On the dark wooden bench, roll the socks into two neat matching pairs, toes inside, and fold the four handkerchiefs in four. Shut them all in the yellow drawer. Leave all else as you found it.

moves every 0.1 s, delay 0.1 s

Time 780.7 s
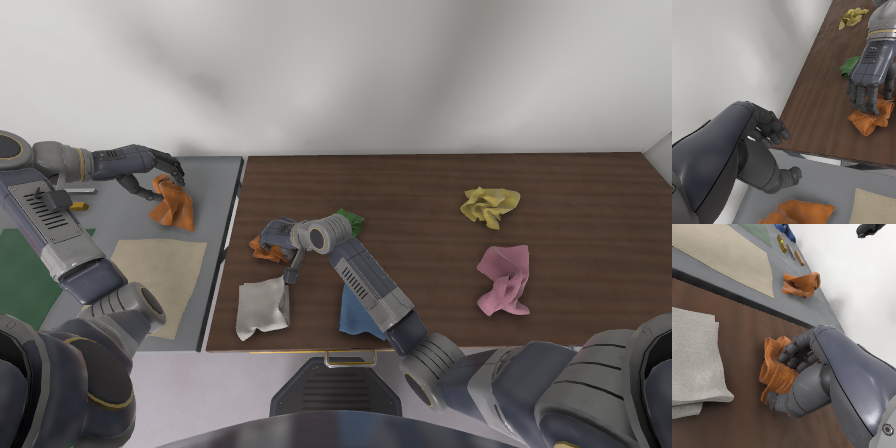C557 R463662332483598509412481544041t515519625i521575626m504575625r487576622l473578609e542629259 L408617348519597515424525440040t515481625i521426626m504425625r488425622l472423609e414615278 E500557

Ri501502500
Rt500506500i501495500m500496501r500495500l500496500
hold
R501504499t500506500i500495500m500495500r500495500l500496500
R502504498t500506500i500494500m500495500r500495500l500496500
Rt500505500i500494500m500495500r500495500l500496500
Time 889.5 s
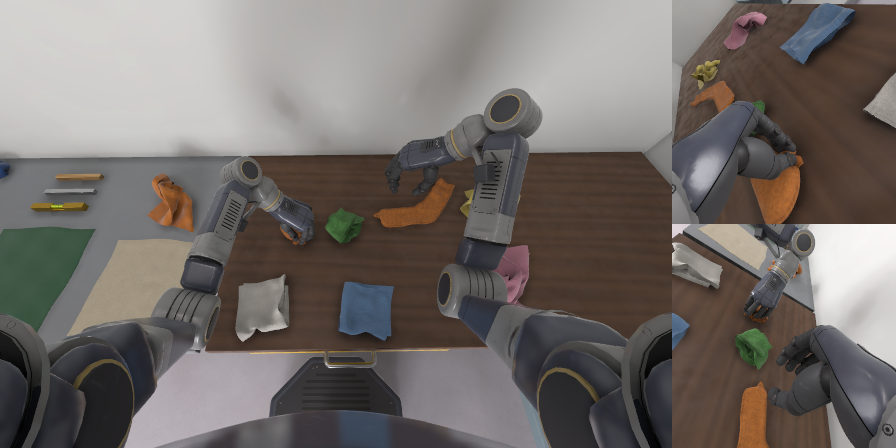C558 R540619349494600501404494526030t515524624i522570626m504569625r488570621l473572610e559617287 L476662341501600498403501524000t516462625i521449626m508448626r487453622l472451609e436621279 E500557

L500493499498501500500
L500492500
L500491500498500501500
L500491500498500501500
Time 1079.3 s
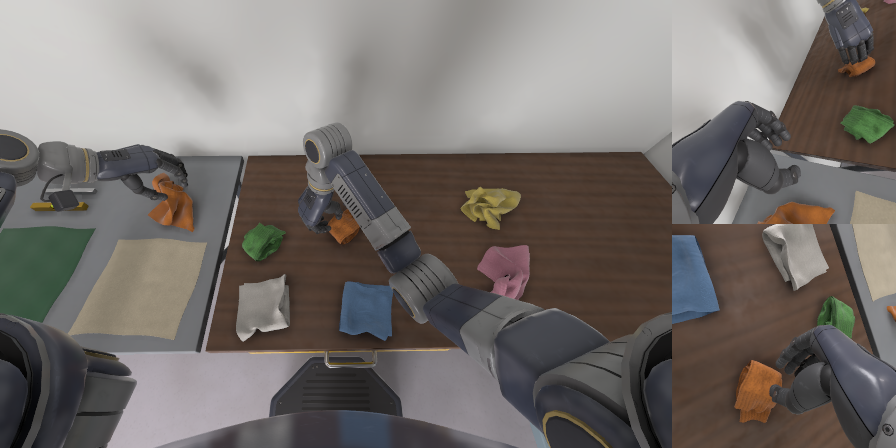C558 R499641343537590524421544458022t515528624i521566625m504565625r488566622l472568610e539614289 L411617348519597515424524440036t515479624i521428625m504428625r488428622l472426609e378581251 E500557

R509490502494507512500
R510490502494506512500
R510491502495506511500
R510493502496506510500
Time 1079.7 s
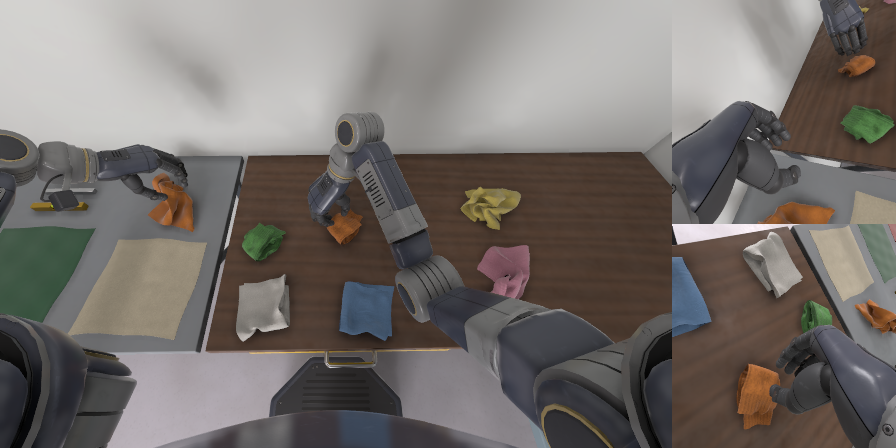C558 R502638344522597513410525463022t515528624i521566625m504565625r488566622l472568610e542615289 L411617348519597515424524440036t515479624i521428625m504428625r488428622l472426609e378581251 E500557

R510494502496505509500
R510494502496505508500
R510495502496505508500
R510496502496504508500
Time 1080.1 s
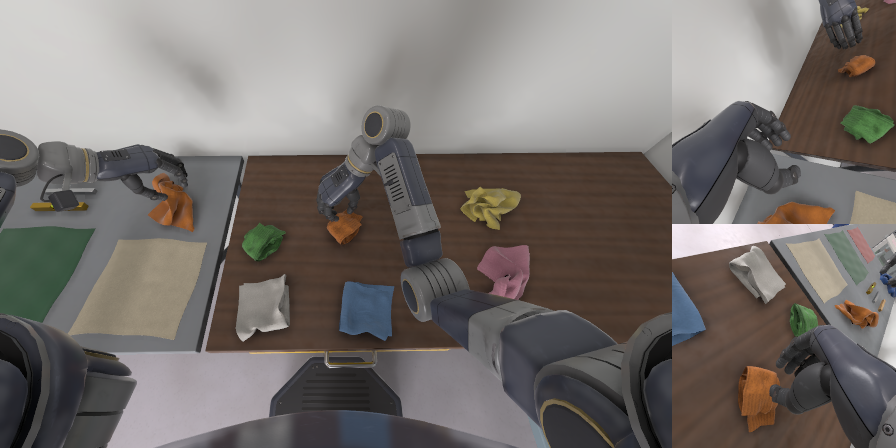C558 R506635345510599506405511470022t515528624i521566625m504565625r488566622l472568610e544615289 L410617348519597515424524440036t515479624i521428625m504428625r488428622l472426609e378581251 E500557

R509497501497503507500
R509497501498503505500
R508497501498503505500
R507498501497503505500
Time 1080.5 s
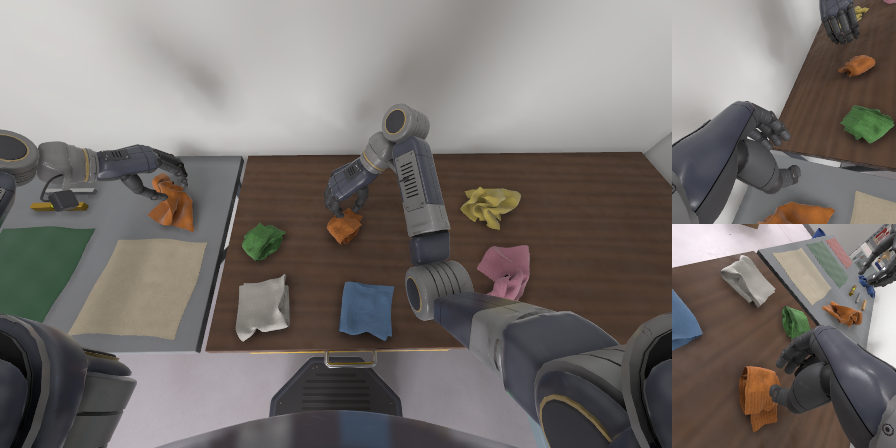C558 R509634345501600502403501474022t515528624i521566625m504565625r488566622l472568610e546616289 L410617348519597515424524440036t515479624i521428625m504428625r488428622l472426609e378581251 E500557

R508498501497503504500
R507498501498502504500
R504499500
hold
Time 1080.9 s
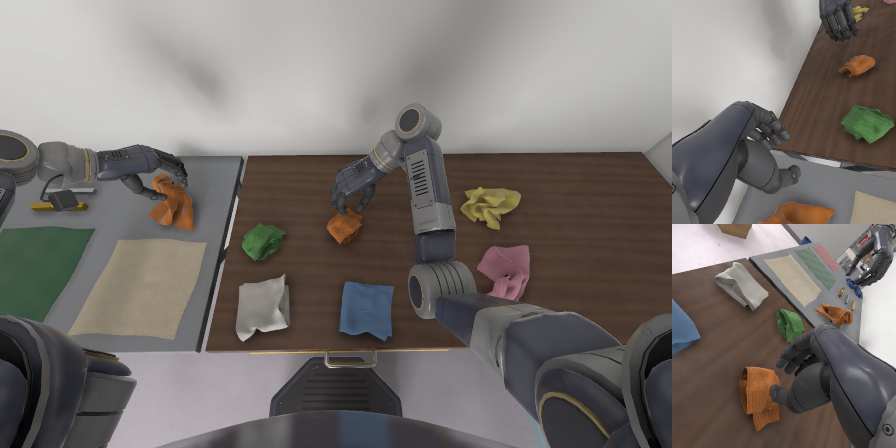C558 R511634346495600498403495477022t515528624i521566625m504565625r488566622l472568610e547616289 L410617348519597515424524440036t515479624i521428625m504428625r488428622l472426609e378581251 E500557

hold
R501499499 B497497500
B489489500
B477478500
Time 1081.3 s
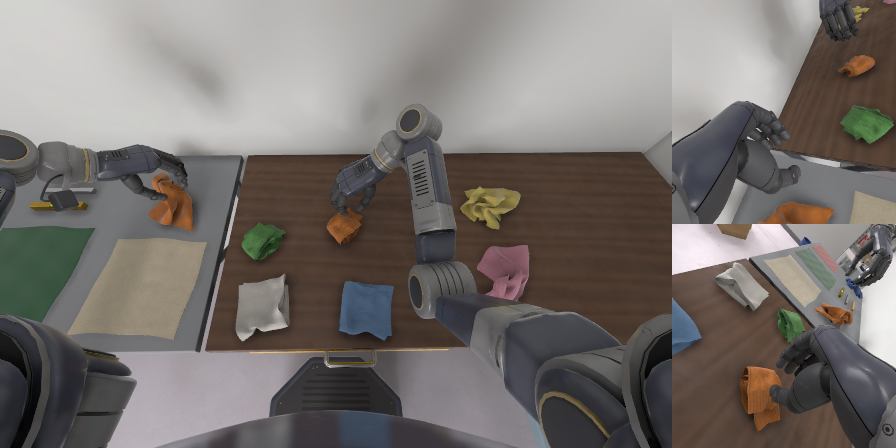C558 R512634345496600498403495477022t515528624i521566625m504565625r488566622l472568610e548616287 L411618347519597515424524440036t515479624i521428625m504428625r488428622l472426609e380581249 E500557

B468468500
B464464500
B465465500
B471472500
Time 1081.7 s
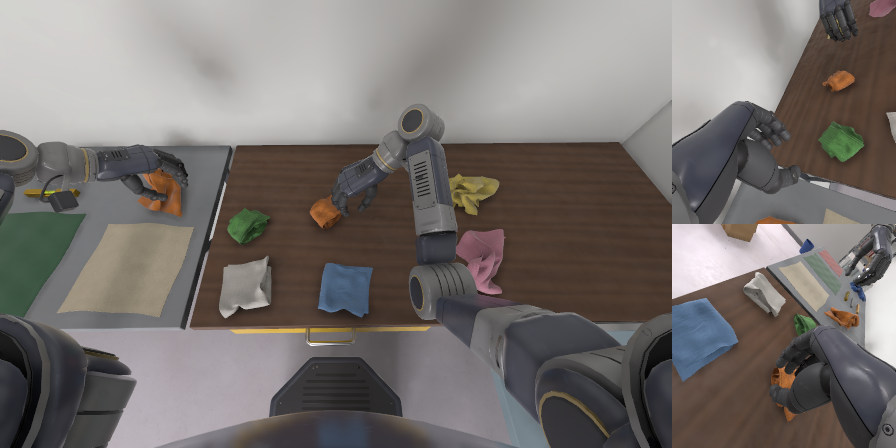C558 R516634340495600499403495477022t515528624i521566625m504565625r488566622l472568610e550617284 L415616342518597515424524440036t515479624i521428625m504428625r488428622l472426609e381582246 E500557

B481482500
hold
hold
hold
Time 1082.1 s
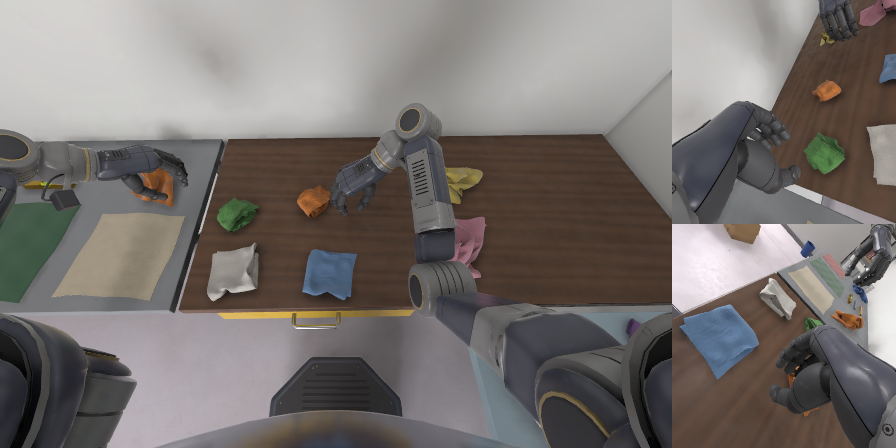C557 R507636351495600498403495477022t515528624i521566625m504565625r488566622l472568610e543618294 L407619353519597515424524440036t515479624i521428625m504428625r488428622l472426609e374584256 E500557

hold
hold
hold
hold
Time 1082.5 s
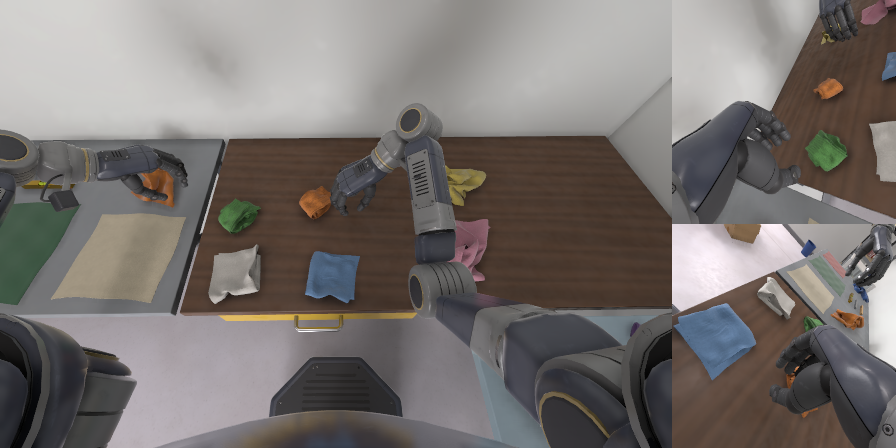C558 R510634345495600498403495476022t515528624i521566625m504565625r488566622l472568610e546616288 L410617347519597515424524439036t515479624i521428625m504428625r488428622l472426609e377582249 E500557

hold
hold
hold
R506500498t500499500i500501500m500501500r500501500l500501500
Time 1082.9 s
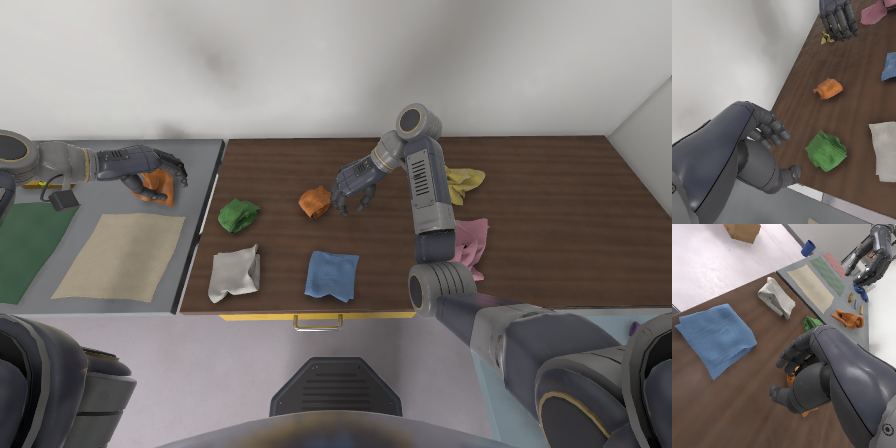C558 R509634346495600498403495476022t515528624i521566625m504565625r488566622l472568610e545616289 L409618348519597515424524439036t515479624i521428625m504428625r488428622l472426609e377582250 E500557

R511500498500501500500
R513501498500502500500m500501500r500501500
R513501499
R514502499500502500500
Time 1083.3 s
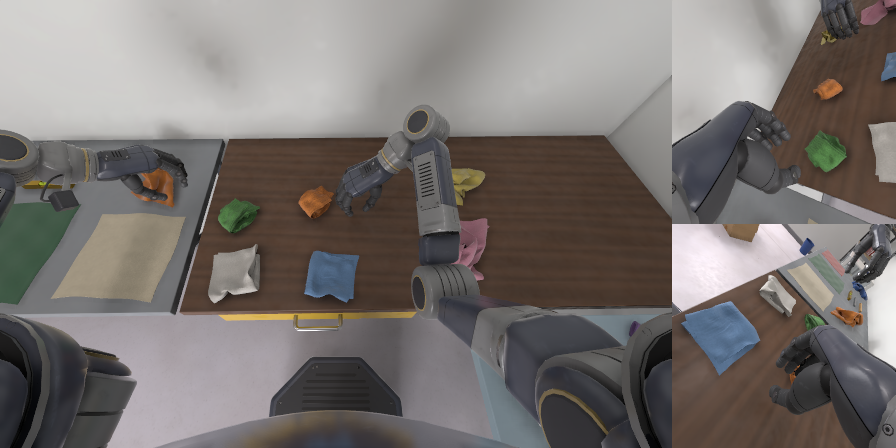C558 R514635346495600498403495478024t515527624i521566625m504566625r488567622l472569610e547617288 L409617348519597515424524439036t515479624i521428625m504428625r488428622l472426609e377582250 E500557

R517502499500502499500
R519502498500502499500
R521502498501502500500
R524502498501503500500
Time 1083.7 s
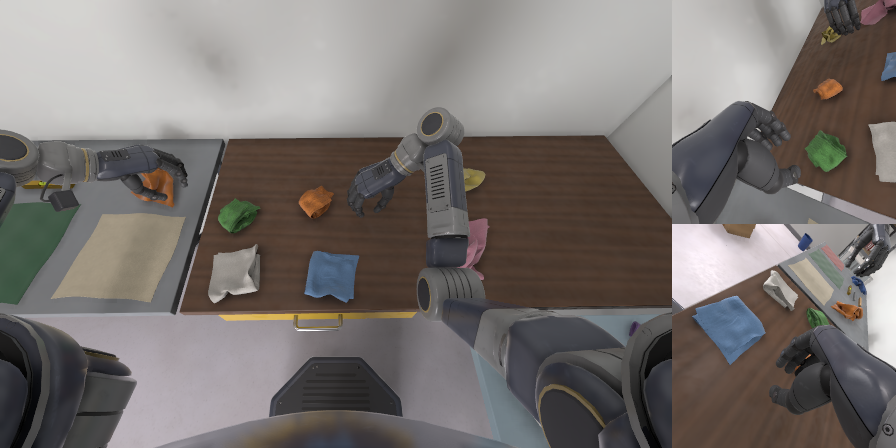C558 R522636346496600499402496481024t515527624i521566625m504566625r488567622l472569610e550618287 L409617348519597515424524439036t515479624i521428625m504428625r488428622l472426609e377582250 E500557

R526503498500503499500
R527503499500503499500e516501498
R528503499500503499500e521501497
R530503498500504499500e521501497
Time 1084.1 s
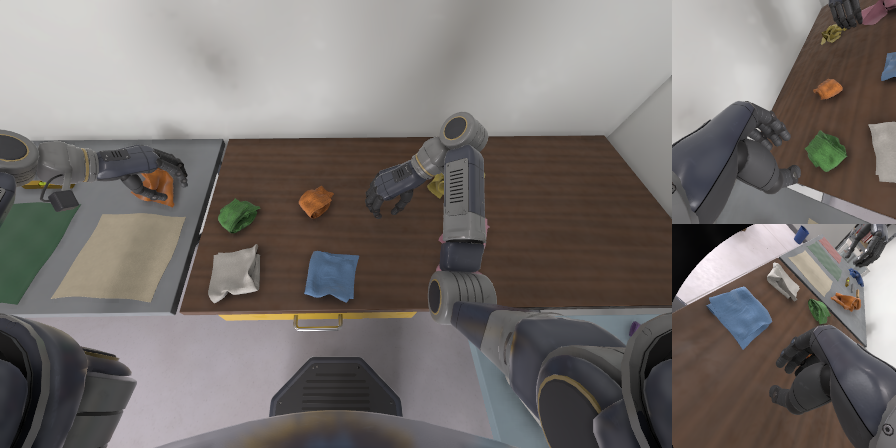C558 R533637346497600499401497486024t515527624i521566625m504566625r488567622l472569610e556619285 L409617348519597515424524439036t515479624i521428625m504428625r488428622l472426609e377582250 E500557

R530503498500504499500e519501496
R529504498500503499500e517500496
R529504498500503499500e516499497
R528503498500503500500e515499497
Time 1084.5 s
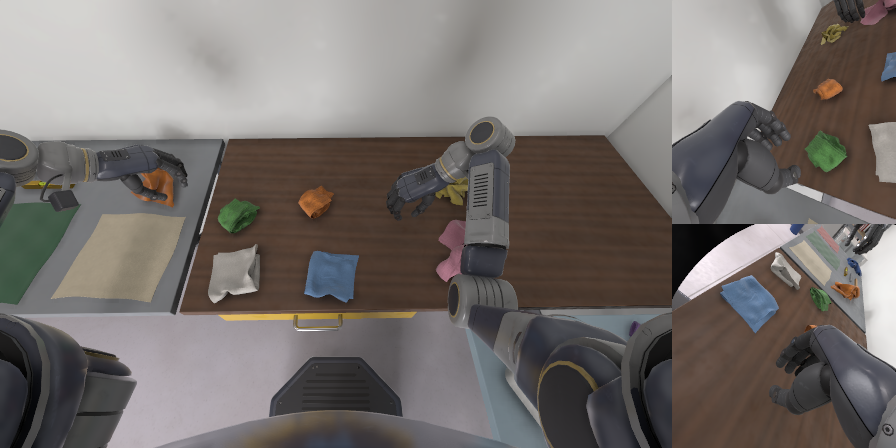C558 R546639345499600499400499492024t515527624i521566625m504566625r488567622l472569610e564619284 L409617348519597515424524439036t515479624i521428625m504428625r488428622l472426609e376582250 E500557

R526503498500503500500e514499497
R524503499500503499500e512498498
R522502499500503499500e510498498
R519501499e509498498
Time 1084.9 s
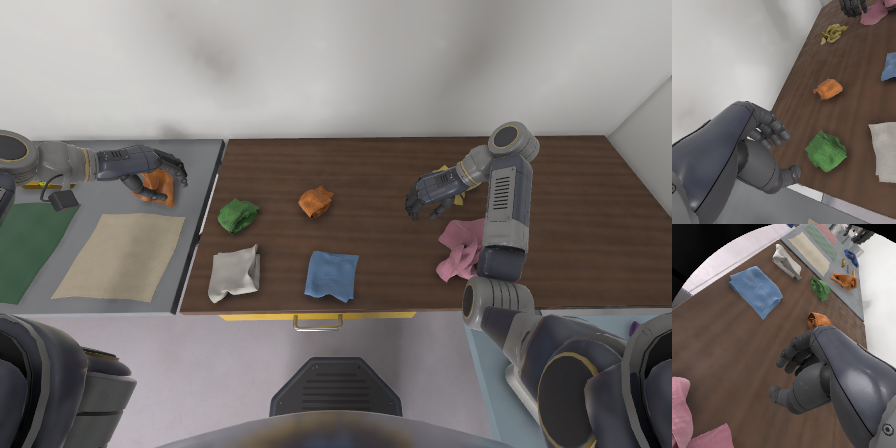C558 R558641345499600499400499496024t515527624i521566625m504566625r488567622l472569610e570620283 L410618348519597515424524439036t515479624i521428625m504428625r488428622l472426609e378583250 E500557

R517502498501502499500e508499499
R515502498
R513501499500502500500
R512501499
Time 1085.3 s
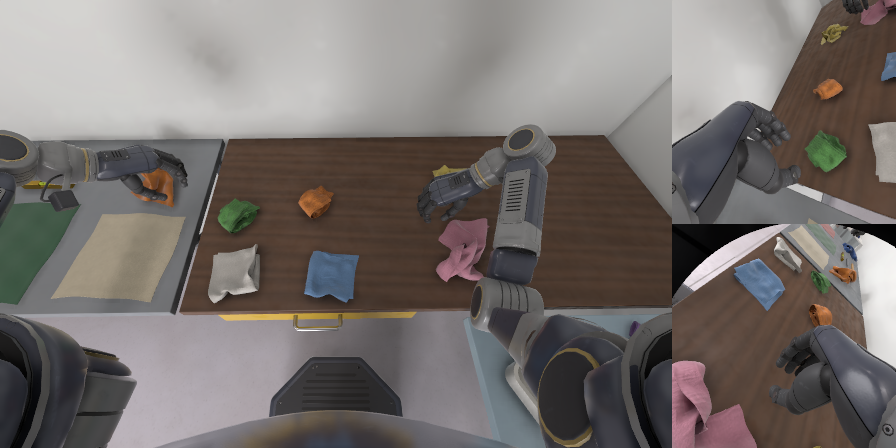C558 R564642345500600500400500499024t515527624i521566625m504566625r488567622l472569610e573619282 L410618348519597515424524439036t515479624i521428625m504428625r488428622l472426609e378583250 E500557

R511501499500501500500
hold
R502499499
hold
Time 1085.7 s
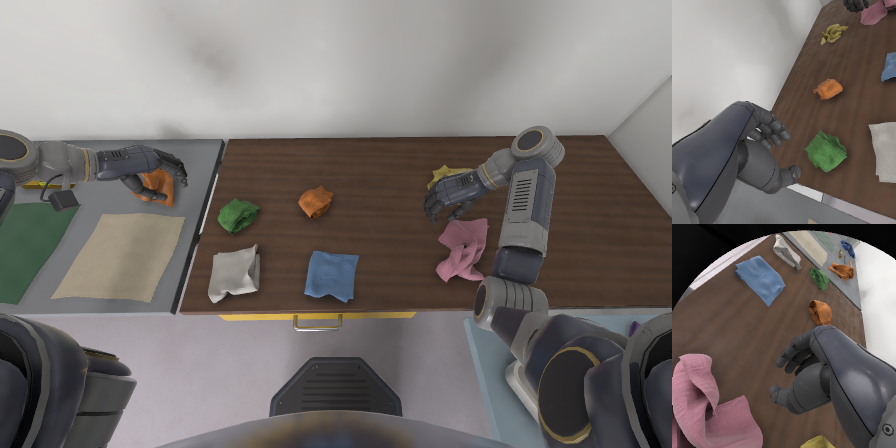C558 R567642345500600500400500500024t515527624i521566625m504566625r488567622l472569610e574619282 L410618348519597515424524439036t515479624i521428625m504428625r488428622l472426609e377583250 E500557

hold
R503502499
R506505498
R508506498
R509506498
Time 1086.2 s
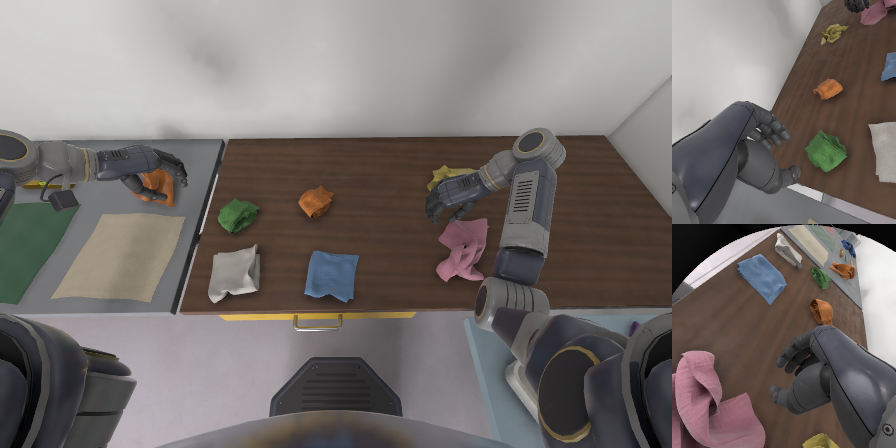C558 R568643344500600500400500500024t515527624i521566625m504566625r488567622l472569610e574618281 L409617348519597515424524439036t515479624i521428625m504428625r488428622l472426609e376582250 E500557

R510506498
R510508498
R511509498
R512510498
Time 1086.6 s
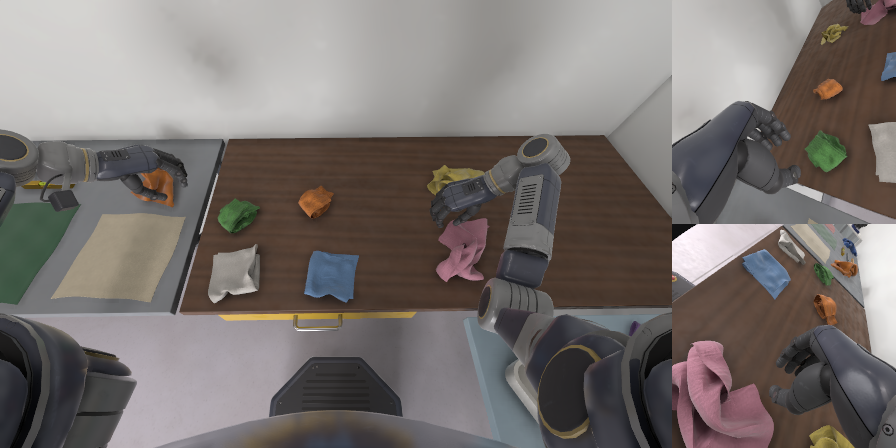C558 R573648344500600500400500500024t515527624i521566625m504566625r488567622l472569610e576619281 L410618348519597515424524439036t515479624i521428625m504428625r488428622l472426609e378583250 E500557

R512510498
R511511498500501499500
R510512498
R508512498
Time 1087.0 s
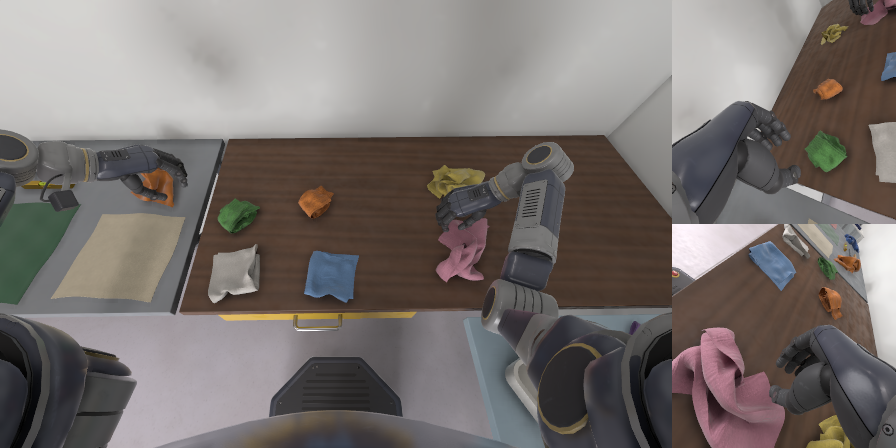C558 R578653344500600500400500500024t515527624i521566625m504566625r488567622l472569610e577619280 L410618348519597515424524439036t515479624i521428625m504428625r488428622l472426609e377583250 E500557

R505511499
R503511499
R501510499
R500509499
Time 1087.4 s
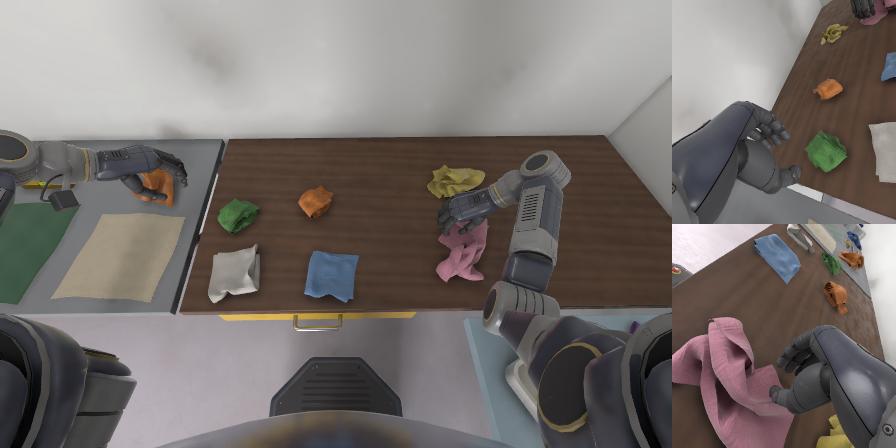C558 R579658344500600500400500501024t515527624i521566625m504566625r488567622l472569610e578619279 L410618348519597515424524439036t515479624i521428625m504428625r488428622l472426609e377583250 E500557

R500509499
R500508499
R500506499
R500505499
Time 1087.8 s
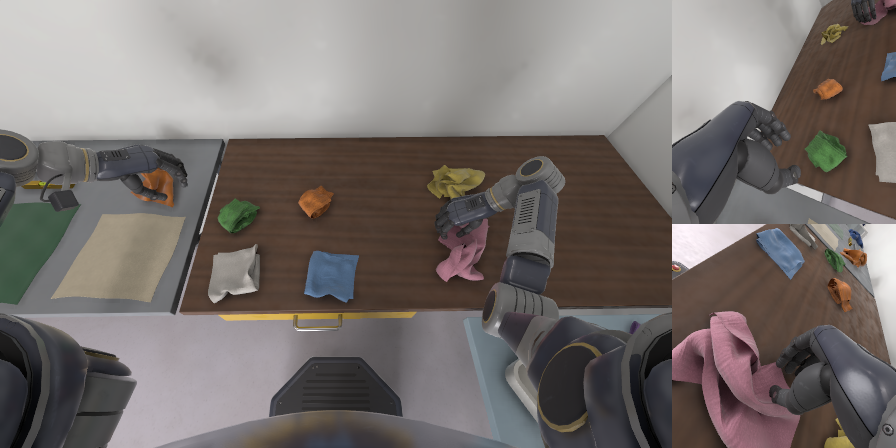C558 R579662344501600500400501501024t515527624i521566625m504566625r488567622l472569610e577620279 L410618348519597515424524439036t515479624i521428625m504428625r488428622l472426609e377583250 E500557

R501505499
R501504499
R500503499
R500502499
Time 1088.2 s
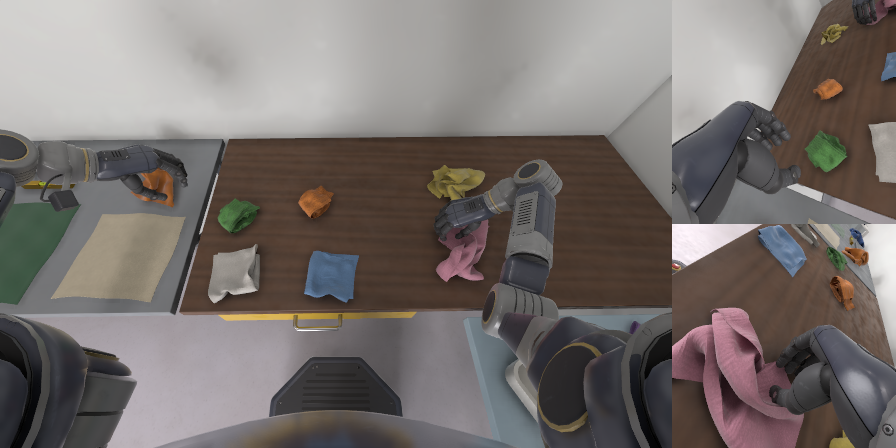C558 R579664344501600500400501500024t515527624i521566625m504566625r488567622l472569610e577620279 L410618348519597515424524439036t515479624i521428625m504428625r488428622l472426609e377583250 E500557

R500501499
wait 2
R501500499
R501501499
R501502499
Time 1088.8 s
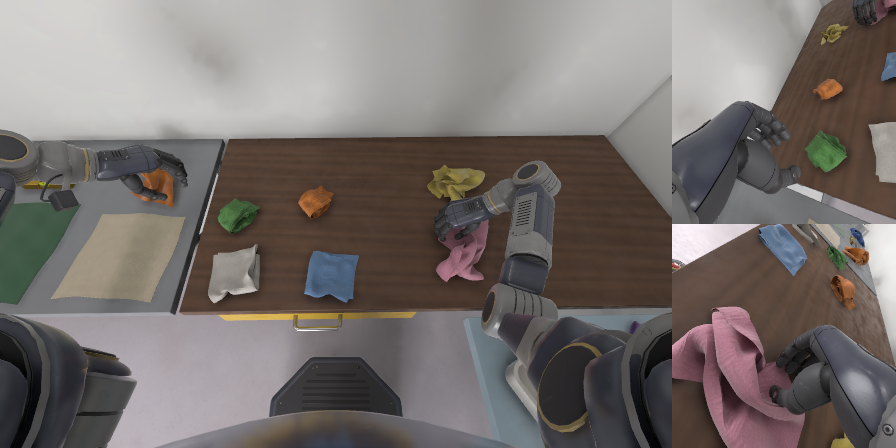C558 R579664344501600500400501500024t515527624i521566625m504566625r488567622l472569610e577620279 L410618348519597515424524439036t515479624i521428625m504428625r488428622l472426609e377583250 E500557

hold
R500501499
R500502499
Rt501500500m500501500
hold
R500503499
Ri500501501
Rm500501501
hold
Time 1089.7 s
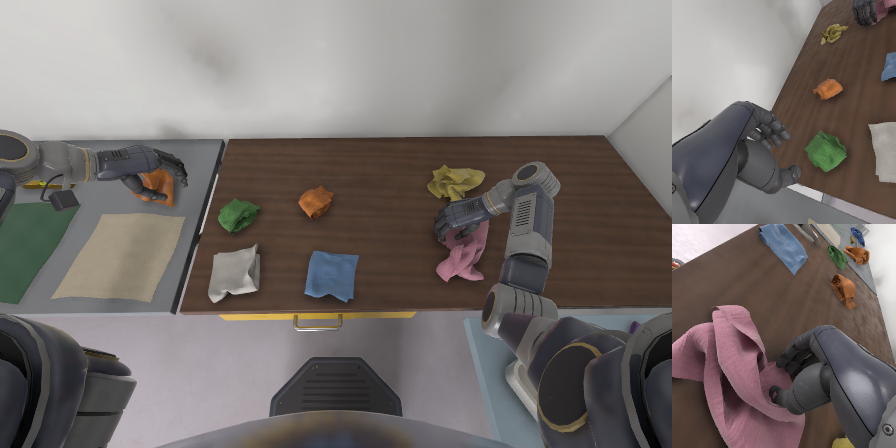C558 R578664344500600500400500501024t515527624i521566625m504567625r488567622l472569610e576619278 L409617348519597515424524439036t515479624i521428625m504428625r488428622l472426609e376582250 E500557

hold
hold
hold
Ri500503500
R501502499
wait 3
Rt500505500i500496500m500495500r500495500l500494500
hold
R500503499i500495500m500495500r500495500l500494500
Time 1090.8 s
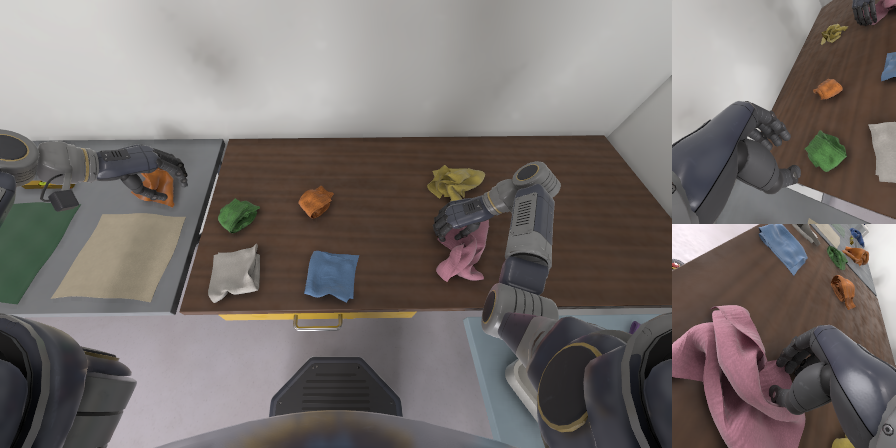C558 R578664344500600500400500501021t515529624i521566625m504564625r488565622l472566610e576619278 L409617348519597515424524439036t515479624i521428625m504428625r488428622l472426609e376582250 E500557

Rt500504500i500496500m500495500r500495500l500494500
Rt500504500i500496500m500495500r500495500l500494500
Rt500504500i500495500m500495500r500495500l500494500
Rt500505500i500496500m500495500r500495500l500494500
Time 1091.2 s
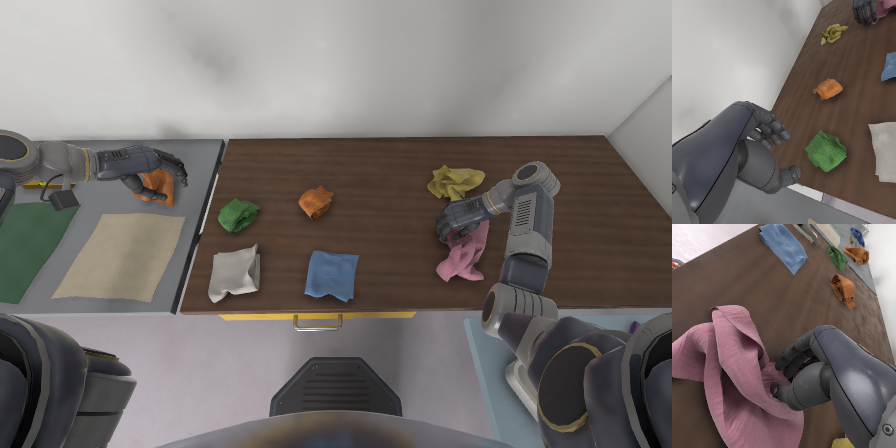C558 R578664344501600500400501501012t515533625i521560625m504558625r488558622l472558610e576619279 L409617348519597515424524439036t515479624i521428625m504428625r488428622l472426609e376582250 E500557

R500502498t500505500i500495500m500495500r500495500l500494500
Rt500506500i500495500m500495500r500494500l501494499
Rt500506500i500495500m500495500r500494500
R500503498t500506500i500495500m500495500r500494500
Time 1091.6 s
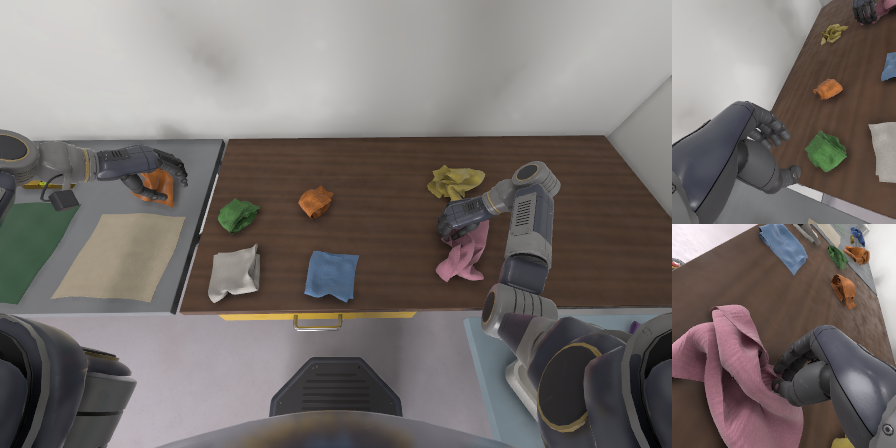C558 R578664344501600500400501501001t515537625i521554625m504552625r487552622l472550609e576619278 L409617348519597515424524439036t515479624i521428625m504428625r488428622l472426609e376582250 E500557

Rt500505500i500494500m500495500l500499500
Rt500503499i500493498
R501503499t501514496i499492498m500496498
Rt503530488i498486494m501492495
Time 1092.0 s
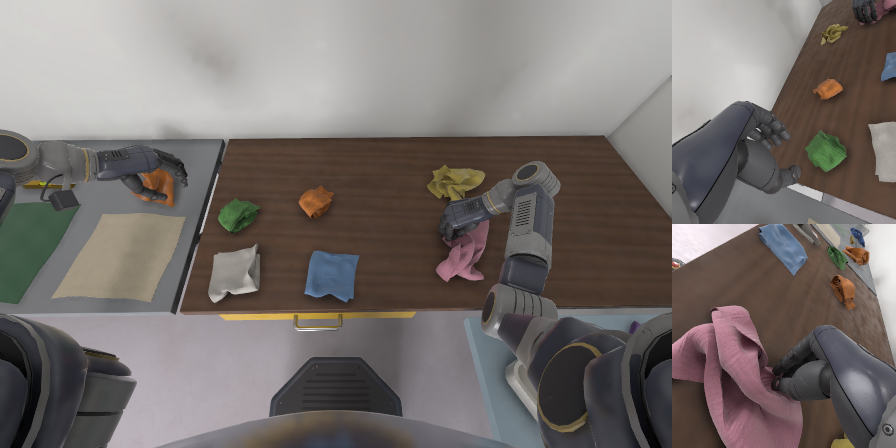C558 R578663344501600500400501501000t515536626i521550626m504550627r487547622l473549609e576619278 L409617348519597515424524439036t515479624i521428625m504428625r488428622l472426609e377582251 E500557

Rt505544478i497480490m501488493
Rt506546475i498476488m502486492
hold
hold
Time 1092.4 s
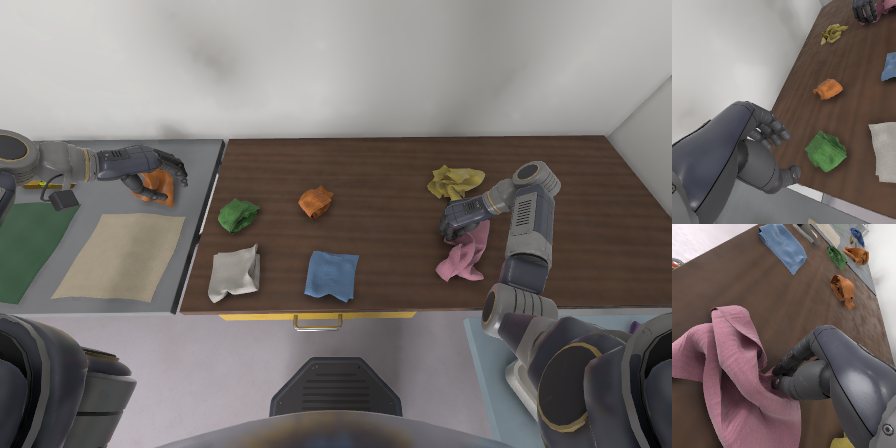C558 R578663344501600500400501501000t515538626i521551626m504552627r487547622l473549609e576619278 L409617348519597515424524439036t515479624i521428625m504428625r488428622l472426609e376582250 E500557

hold
hold
Rm504487493
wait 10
R500501499
R500499499
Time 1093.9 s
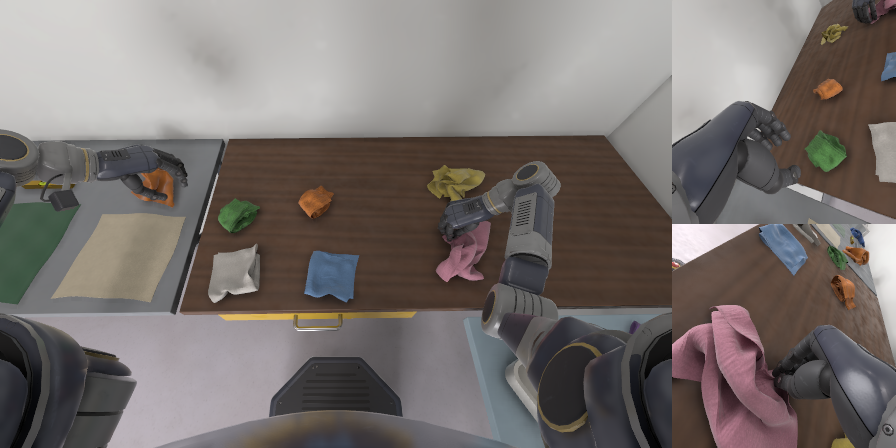C558 R578663344501600500400501501000t514542625i521549625m502550626r487547622l473549609e576619278 L409617348519597515424524439036t515479624i521428625m504428625r488428622l472426609e376582250 E500557

R501497499
R501496498
R500494499
R500493499
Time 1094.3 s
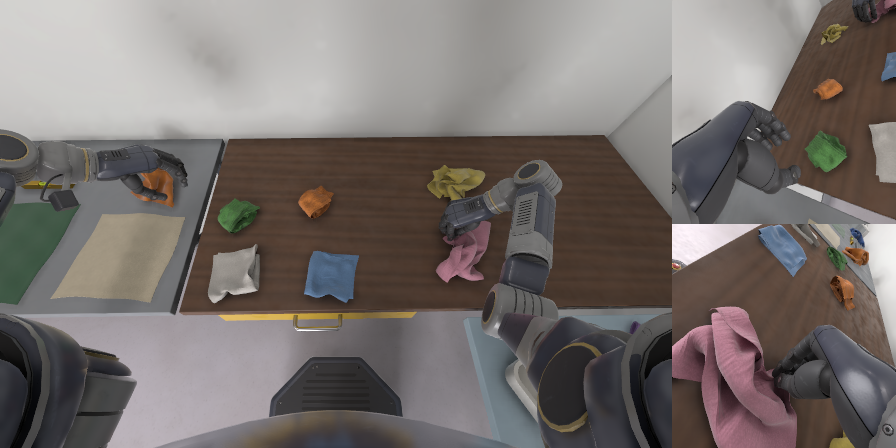C558 R579663344501600500400501500000t514542625i521549625m501550626r487547622l473549609e577620279 L410618348519597515424524439036t515479624i521428625m504428625r488428622l472426609e377583250 E500557

R500492499
R501492499
R501492499500500501500
R500491499
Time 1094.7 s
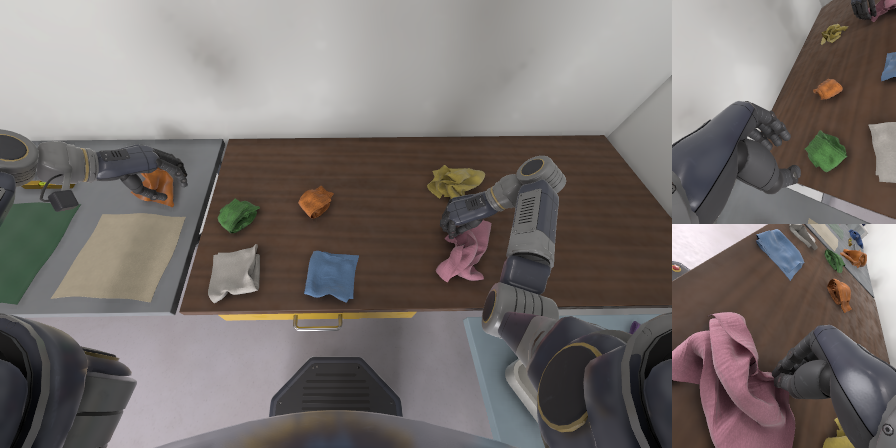C558 R579659344500600500400500500000t514542625i521549625m501550626r487547622l473549609e577620279 L410618348519597515424524439036t515479624i521428625m504428625r488428622l472426609e378583251 E500557

R500490499
R500488499
R501487499
R501486499
